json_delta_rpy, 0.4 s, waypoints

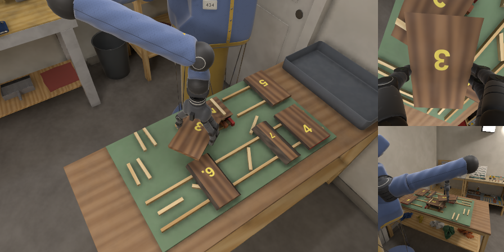R 698 -199 142, 3 0 -100, 58 82 2, 129, tips 0 -77 178, 15 74 178, -15 74 179. Base. Camera 1326 -326 1032, -59 9 -80, 14 99 1

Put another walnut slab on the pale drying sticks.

{"arm": {"position": {"x": -100.8, "y": 50.9, "z": 0.4}, "rotation": {"roll": 0.2, "pitch": 0.8, "yaw": -23.9}, "grip": 0.75, "thumb": {"thumb_x": 0.0, "thumb_y": 24.6, "thumb_z": 2.4}, "index": {"index_x": 0.0, "index_y": -20.0, "index_z": 1.6}, "middle": {"middle_x": 0.0, "middle_y": -21.1, "middle_z": 2.0}}, "base": {"forward": 0.0, "left": -0.1, "turn_left": 0.0}}
